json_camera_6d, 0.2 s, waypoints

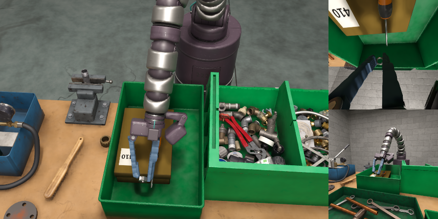R -55 215 1107, -13 97 19, 99 11 7, 24. Camera 1127, -1 -65 -76
{"arm": {"position": [-0.055, 0.215, 1.107], "rotation": [-0.048, -0.202, 0.978, 0.991, 0.114, 0.072], "gripper": 0.024}}

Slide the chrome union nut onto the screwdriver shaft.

{"arm": {"position": [-0.025, 0.240, 1.112], "rotation": [0.057, -0.145, 0.988, 0.996, 0.077, -0.046], "gripper": 0.000}}
